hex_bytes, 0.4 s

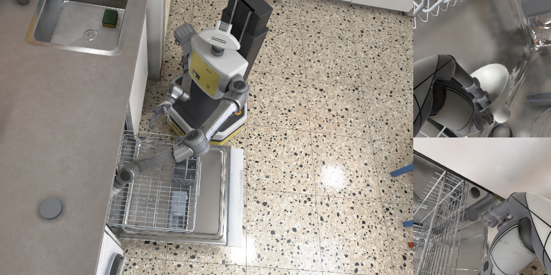R -24 1731 868, 14 10 -99, -91 41 -8, 104, tips 9 -10 133, 25 112 135, 6 113 135, -11 113 131. L -291 1626 390, -27 96 -6, 68 23 70, 1, tips 17 -40 134, 25 -57 136, 6 -58 135, -11 -65 131. Camera 1769, 13 90 41, 99 -14 0

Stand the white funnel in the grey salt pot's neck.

8008008008008008000008008008008008008008008008008008008007F97EA96083D5C58BAFFF7F48288118077F1802800800800800800800
